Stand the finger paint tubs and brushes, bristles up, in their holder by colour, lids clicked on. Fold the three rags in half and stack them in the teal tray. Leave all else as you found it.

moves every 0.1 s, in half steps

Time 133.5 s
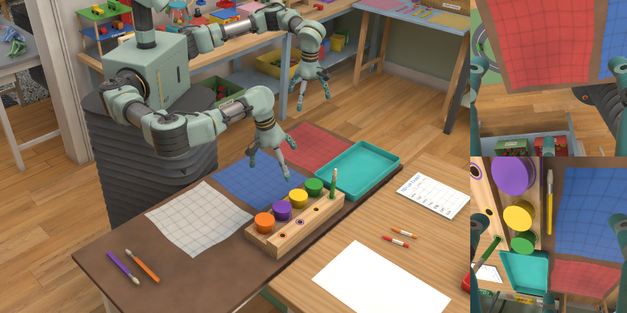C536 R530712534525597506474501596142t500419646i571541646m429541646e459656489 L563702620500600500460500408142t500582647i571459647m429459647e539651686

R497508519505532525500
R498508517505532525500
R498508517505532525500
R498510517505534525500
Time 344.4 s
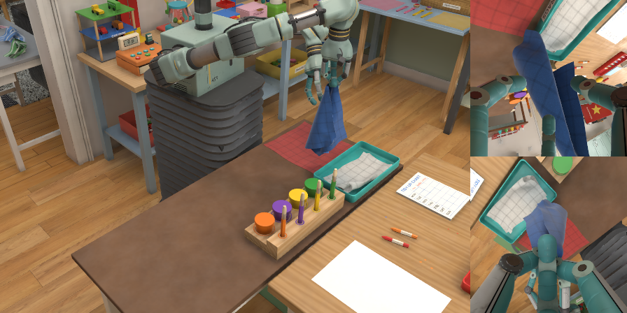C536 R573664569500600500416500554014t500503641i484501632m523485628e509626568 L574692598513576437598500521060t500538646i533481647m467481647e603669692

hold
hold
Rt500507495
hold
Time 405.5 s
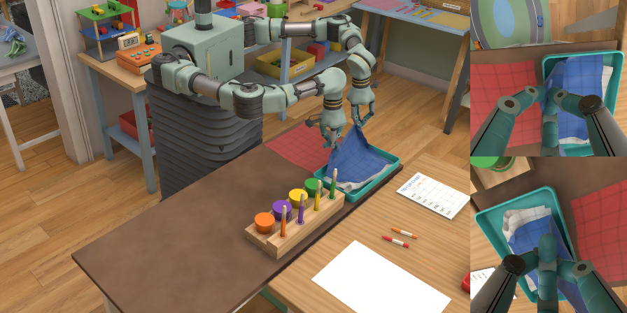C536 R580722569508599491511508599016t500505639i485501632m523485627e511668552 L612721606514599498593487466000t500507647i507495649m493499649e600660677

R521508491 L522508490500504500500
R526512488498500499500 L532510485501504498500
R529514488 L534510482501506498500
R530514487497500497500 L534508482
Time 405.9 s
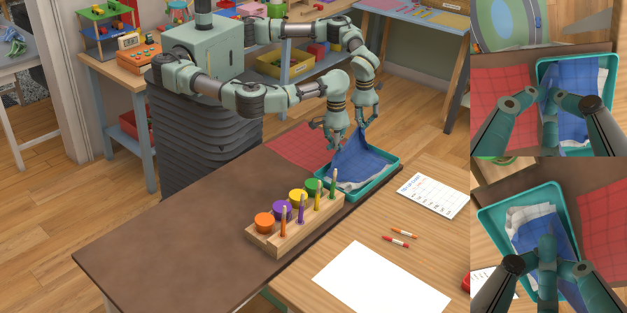C536 R583724567509599490511509599016t500505639i485501632m523485627e513669554 L616722604514599499592486464000t500507647i507495649m493499649e600661674

R530512487 L533508481500506497500
R530512487 L534510482
R530512487498500499500 L534510482500506497500
R527514487497500497500 L533512484501506498500
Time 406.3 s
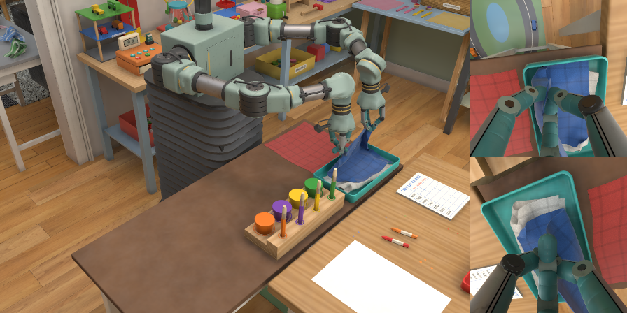C536 R588725565510599490511509599016t500505640i485500632m524485627e516670558 L621723600515599498591485462000t500507647i507495649m493499649e599662670

R527516487 L531514482500506497500
R525518487495500496500 L529518482500506497500
R523520486495500496500 L526522483500506497500
R520522489495500496500 L526524483500506497500
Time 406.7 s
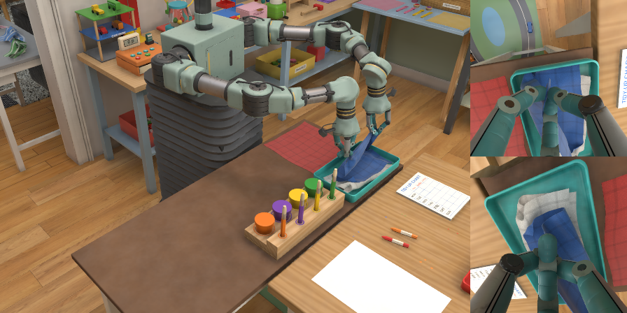C536 R591728563511599488511511599016t500505640i485500632m524485627e518671561 L625725598516599498590484459000t500507647i507495649m493499648e598663666

R520522486495500496500 L524526481500504497500
R520522486495500496500 L524526481500504497500
R520522486495500496500 L523526483501506496500
R517522486495500496500 L521526482
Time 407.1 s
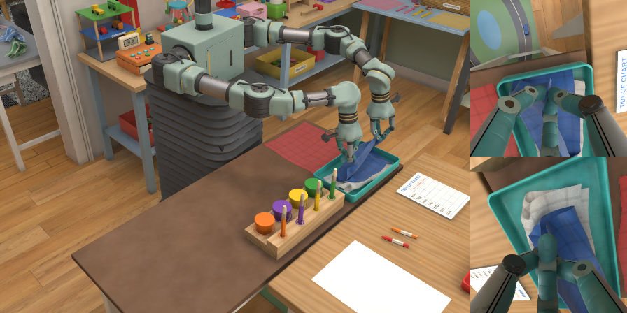C536 R595732560514598485511513598016t500505639i485500632m523485627e519674563 L629729594518598498588483456000t500507647i507495649m493499648e596666662

R515524486495500496500 L519526482498506496500
R512524484 L514528478498506496500
R507524482497500497500 L510528477
R504522480 L508528475498506496500
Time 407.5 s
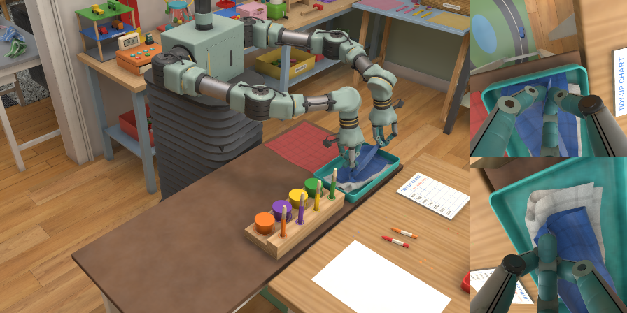C536 R596735558516597483511515598016t500505639i485500632m523485627e519676563 L632733590520598497586481453000t500507647i507495649m493499648e594669657

R503522479498502496500 L507530477
R503524479 L507530477497506497500
R503524481497500497500 L507530477
R500524482 L504530477498506499500
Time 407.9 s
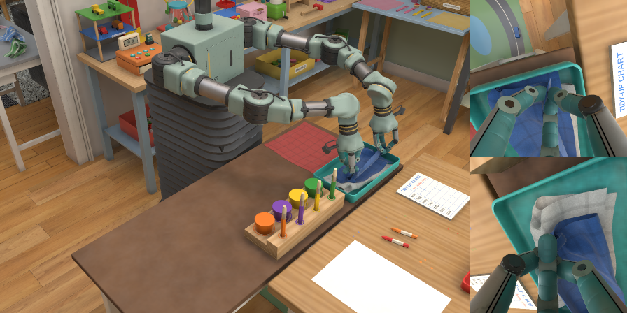C536 R596739554517597482512516598016t500505639i485500632m524485627e518679562 L633738586521598495584479451000t500507647i507495649m493499648e592673653

R499522483 L501532477498504499500
R496522483 L500530479496504499500
R498520485 L500526482
R499514489 L499520489497502500500
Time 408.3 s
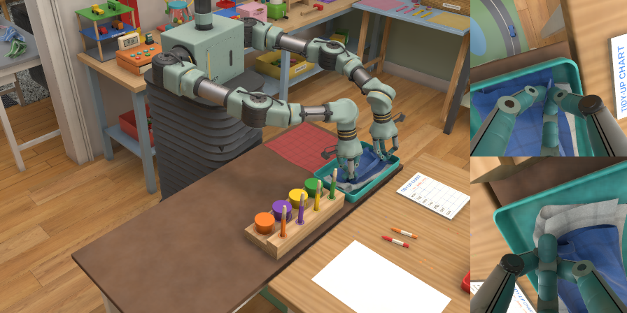C536 R595742551518597481512517598016t500505640i485500632m524485627e517681561 L632743583522597493583478449000t500507647i507495649m493499648e590676650

hold
hold
L503502500
hold
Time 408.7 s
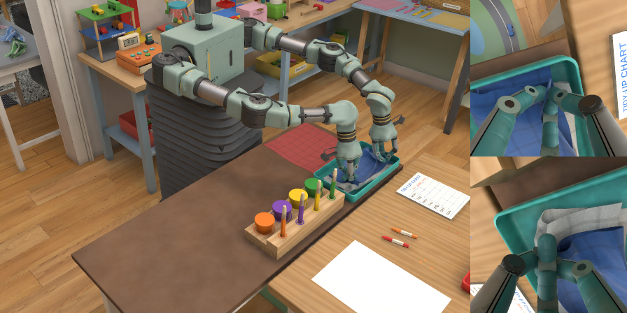C536 R595743550518597481512517598016t500505640i485500632m523485626e516681560 L632744582522597492583477449000t500507647i507495649m493499648e590677649

Rt500487507i525506515m473517520
hold
L503502500
hold
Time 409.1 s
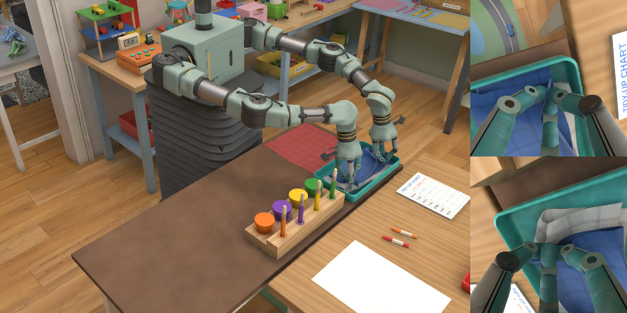C536 R595743550518597481512517598003t500492647i505507646m511494637e516681560 L632744582522597492583477449000t500507647i507495649m493499648e590677649

Rt500516490i484487487m507495496
Rt500521486i475483479m512492490
Rt500519487i477484481
Ri482484483m505494494
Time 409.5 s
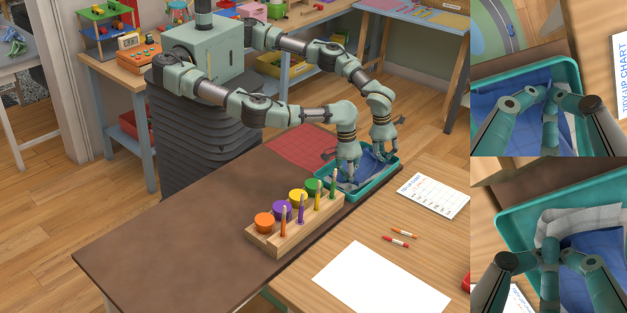C536 R595743551518597481512517598007t500498644i500508643m522489629e516681560 L632744582522597492583477449000t500507647i507495649m493499648e590677649

Rt500514490i484483484m500497499
Rm499499501
R505504497t500509494i490487491m491505507 L504502501499502502500
R508506494t500493503i510499504m475514518 L506504500
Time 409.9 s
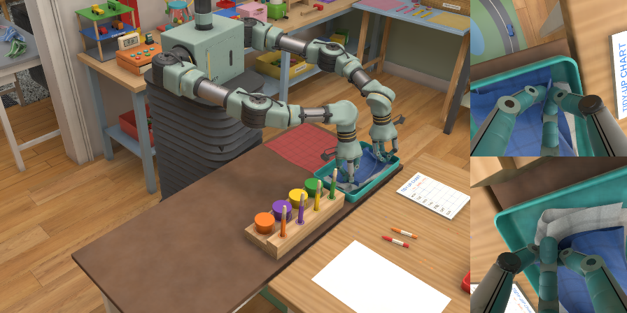C536 R595743550518597481512517598005t500497644i500507643m517490632e517681560 L632744582522597492583477449000t500507647i507495649m493499648e590677649

R509506492t500493503 L506504500497502503500
Rt500494502
Rt500507495i492493494m499500502
R504502498t500517489i481486485m508494494
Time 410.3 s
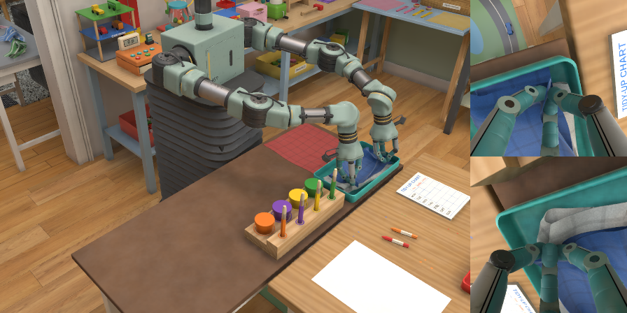C536 R596743550518597481512517598005t500490647i507508646m510495638e517681562 L632744582520597491583478448000t500507647i507495649m493499648e590677649

Rt500522486i476483481m513491489
Rt500518488i481485484m509493491
Rt500516490i486486487m504496496
Rm500498500
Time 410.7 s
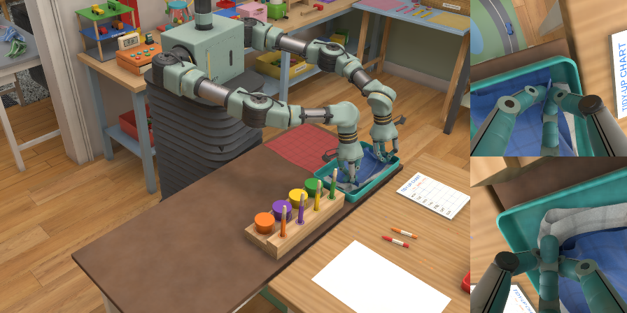C536 R596743549518597481512517598011t500501642i487502633m523487628e517681562 L632744582521597491583478448000t500507647i507495649m493499648e590677649

Ri499489496m498500502
Rt500507496i499495499m497502504 Lt500485492i478514485m521510486
R504502498t500499499i509501505m485510511 L504502498t500495495i488508491m511504491
R505500497498500499500t500481504i525511511m470519516 L504500498499500502500t500511498i505498496m494494497
R507500495t500471506i535516513m454528518 L504498498t500516499i516492497m484488498
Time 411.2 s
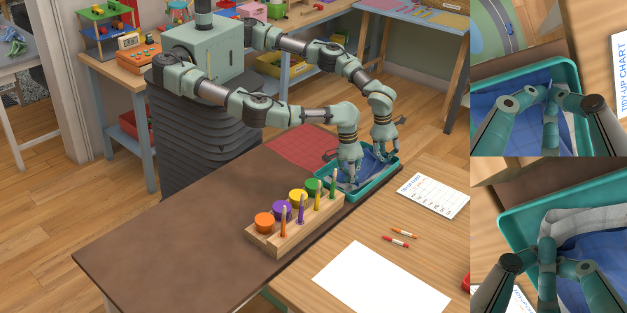C536 R596743549518597481512517598007t500497642i491506636m517489631e517681562 L633744582520597491583478448002t500509646i508495648m492499647e590677649

R507498495t500474504i532513510 L506498500t500521501i518490499m482486500
R505498497498500499500i519507504m470517509 L507498498499500502500t500513501
R505498497t500494500i511499502 L505498497i506497501m494496501
R505500497t500497500i506497501 L505498497
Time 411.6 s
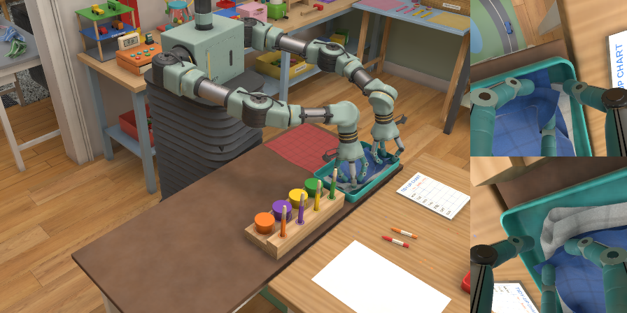C536 R596743549519596480512518598038t500472647i522518646m477513646e517681561 L633743582520598490583478449040t500528647i524486646m476486647e590677649

R507498495 L504498498499500502500
R505498497498500499500t500499500m499501500 L506498500
R505498497 L504498498
R504498495 L504496498499500502500
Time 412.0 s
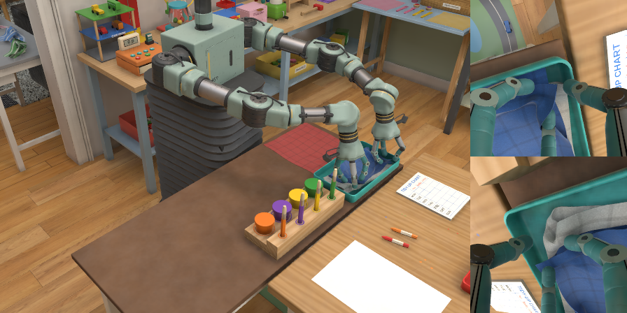C536 R597742548519596480512518598043t500470647i526515647m474515646e517681561 L633742581519598490583478449040t500528646i524486647m476486647e590677649

R505498497 L504496498
R505498497
R507498498 L506498500
R505498497498500499500 L506498500499500502500
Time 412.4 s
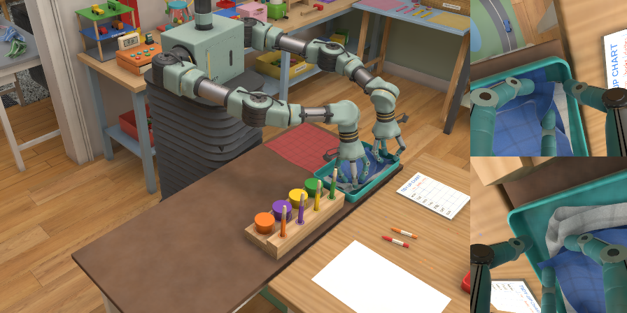C536 R597742547520596480512518598044t500470647i526515647m474515647e517680561 L634742581519598489583478449040t500528646i524486647m476486647e589677649

R505498497 L504498498
L504500498
R504500498
hold
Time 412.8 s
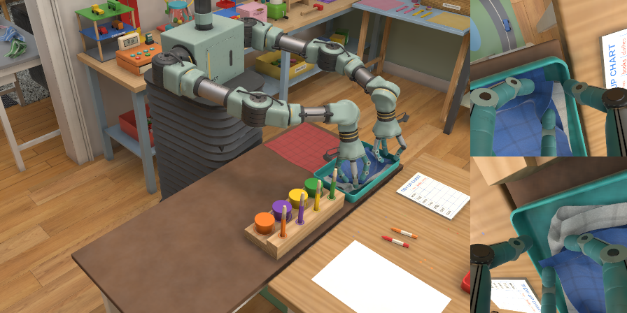C536 R597741547520596479512519597044t500470647i526515647m474515647e517680561 L634741581518598489583479449040t500528646i524486647m476486647e589676648

L503502500
hold
R503500500 L503500500
R503488500 L503490500499502502500
R501476498 L502478501
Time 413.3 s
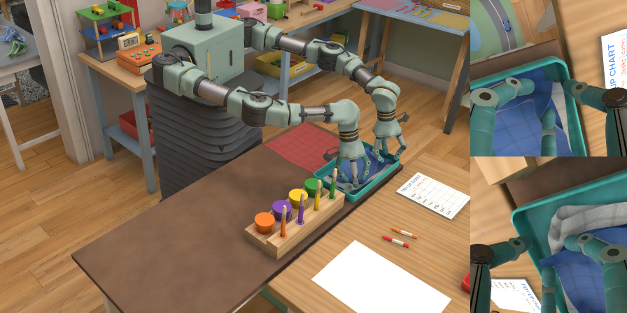C536 R597741547520596479512519597044t500470647i526515647m474515647e517680561 L634741581518598489583478449040t500528646i524486647m476486647e589676648

R501466498 L500466503497500503500
R499462502502500501500 L496464505499498504500
R496462505503500503500 L493462508500494506500
R492462509505500504500 L489464509499492507500
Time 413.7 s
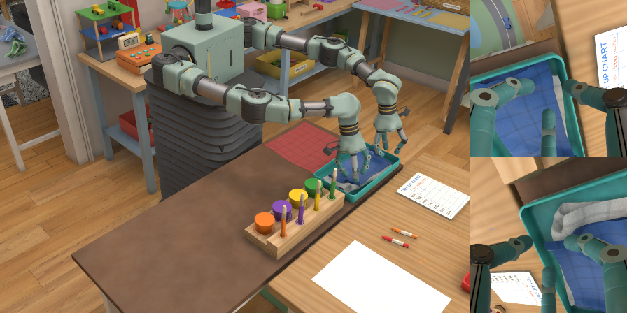C536 R596734547520596479512518598044t500470647i526515647m474515647e516676559 L633734581516598488584480450040t500528646i524486647m476486647e591672650

R489464509505500507500 L488464511501490508500
R488464511505500507500 L487466512501490508500
R488466511505500507500 L485466514501488508500
R489466509506500505500 L487468515502488507500
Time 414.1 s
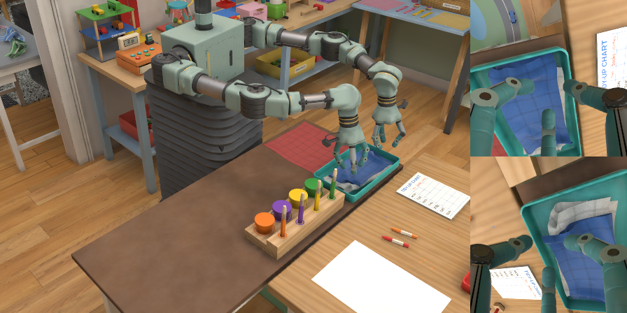C536 R594727549517597482512516598044t500470647i526515647m474515647e516671558 L630728583513599489588483455040t500528646i524486647m476486647e592668653

R489470509506500505500 L488468514502490507500
R493472508505500504500 L491474511502492507500
R498484506 L495484506
R500494503
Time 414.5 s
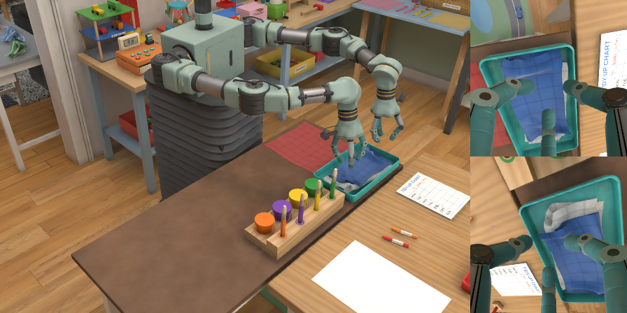C536 R591722551515598485512514598044t500470647i526515647m474515647e515668557 L628723585510599490591487460040t500528646i524486647m476486647e593664655

hold
hold
R503502500 L502502501i500499500m499500500
R494502510502504501500t500494500i505503500m495503500 L495504512500494500500t500508500i507496500m493496500
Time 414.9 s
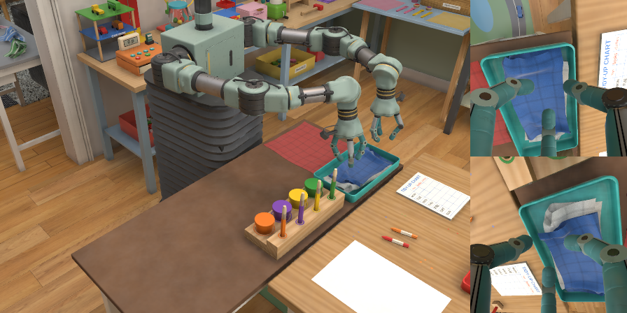C536 R591722551515598485512514598044t500470647i526515647m474515647e515667557 L628722586510599490591487460041t500528646i525486647m475486647e593664655

R480504523502510504500 L486504525502486501500
R464504538505516507500 L473506543502478501500
R454504550505518507500m498501500 L463504555503470503500
R445504561506522508500 L456506565505466504500
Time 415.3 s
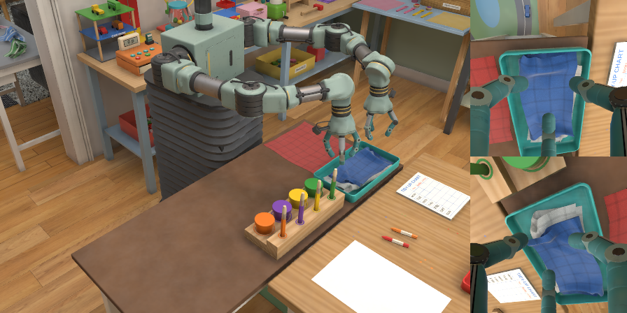C536 R585722557511598486520512597055t500464647i531517647m469518647e512667554 L623723593510599492595488472056t500536647i531482647m469482647e597664663

R439506564506524508500e468510464 L454506568503462505500
R437508567508526509500e472516468 L454508568503462505500
R435508565508526509500 L452506570505462504500
R435506568508526509500 L452506570506462505500
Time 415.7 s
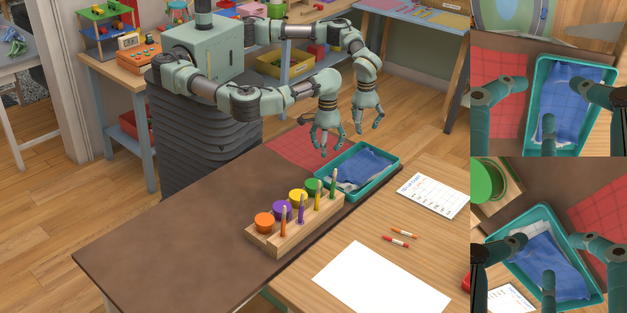C536 R575723567505599488532510594055t500464647i531518647m469518647e509669550 L615723603510599496599490491056t500536647i531482647m469482647e600664676

R434508567508526509500 L451506571506462505500
R435508568508526509500 L454508571506462505500
R435506568508526509500 L452506570505462504500
R435510568506524508500 L452508570505462504500
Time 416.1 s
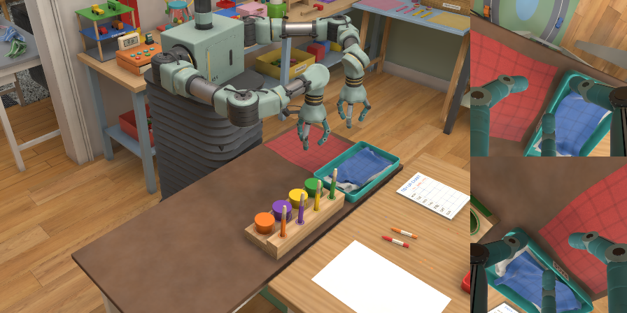C536 R561724581498600492548508588055t500464647i531518647m469518647e506671547 L605724617508600501598492516056t500536646i531482647m469482647e602664686

R437514567505524507500 L452510570505462504500
R438520565503522505500 L450516573505462504500
R439528564502522504500 L448524574503462503500
R438536562499522504500 L444532576500464500500
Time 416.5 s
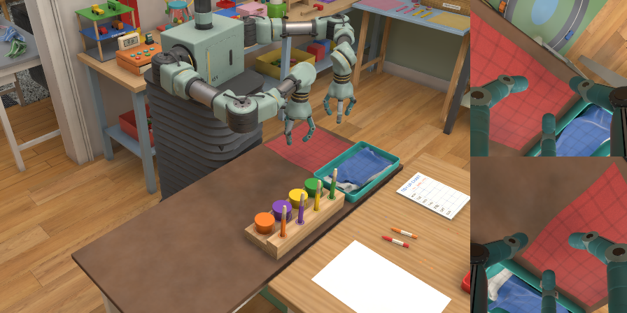C536 R550728592495600494559508580055t500464647i531518647m469518647e506677547 L596727630506600505592493538056t500536646i531482647m469482647e603666696

R438538562497520503500 L443538578500464497500
R442538561497520503500 L442542579500464497500
R444536558499518502500 L443544578501464498500
R451532550499516502500 L449540567501468498500
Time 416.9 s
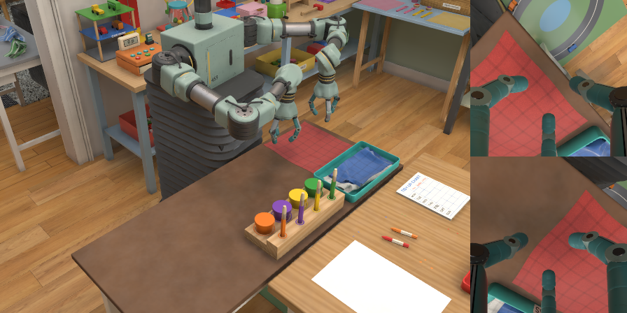C536 R540733601493600493567509574055t500464647i531518647m469518647e506684549 L587733642507600505583491555056t500536647i531482647m469482647e602672707

R458528543499514502500 L456534557501472498500
R467522535499512502500 L466526545500478497500
R476518527499508502500 L474520536501484498500
R487512515 L486514522500490500500
